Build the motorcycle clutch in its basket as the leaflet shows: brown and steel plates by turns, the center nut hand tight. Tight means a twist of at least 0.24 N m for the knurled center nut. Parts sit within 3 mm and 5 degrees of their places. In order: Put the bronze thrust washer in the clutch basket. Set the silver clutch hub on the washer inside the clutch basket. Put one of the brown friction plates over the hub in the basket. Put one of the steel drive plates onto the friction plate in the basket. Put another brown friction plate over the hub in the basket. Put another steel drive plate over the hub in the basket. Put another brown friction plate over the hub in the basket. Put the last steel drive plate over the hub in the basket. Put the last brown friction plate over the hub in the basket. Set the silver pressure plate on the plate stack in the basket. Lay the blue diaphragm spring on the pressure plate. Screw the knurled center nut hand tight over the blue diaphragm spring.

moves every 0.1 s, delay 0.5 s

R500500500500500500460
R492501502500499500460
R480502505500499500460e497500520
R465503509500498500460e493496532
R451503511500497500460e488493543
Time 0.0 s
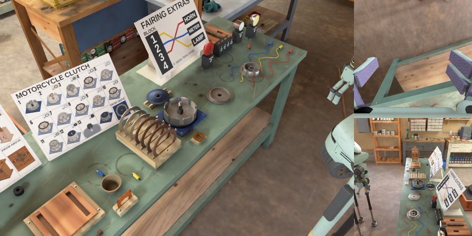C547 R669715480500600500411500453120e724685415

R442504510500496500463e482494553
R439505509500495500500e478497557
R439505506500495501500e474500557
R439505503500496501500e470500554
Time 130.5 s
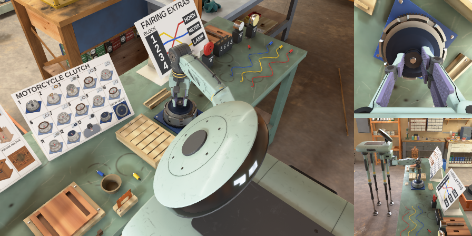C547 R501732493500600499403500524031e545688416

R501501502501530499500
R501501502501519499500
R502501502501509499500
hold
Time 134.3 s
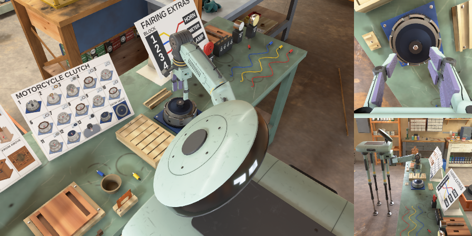C547 R504713491500600500453500588060e543684416

R500500500
hold
hold
hold
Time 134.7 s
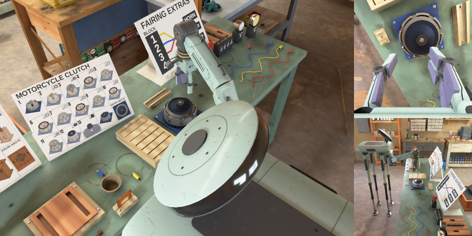C547 R507705488500600500453500588060e543682415

hold
hold
hold
hold
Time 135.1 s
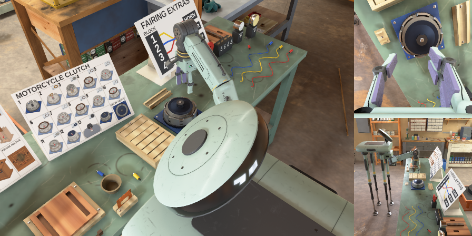C547 R507705488500600500453500588060e543682415

hold
hold
hold
hold
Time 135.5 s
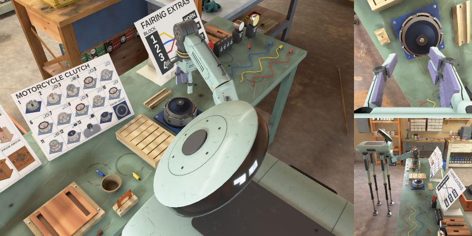C547 R507705488500600500453500588060e543682415

done
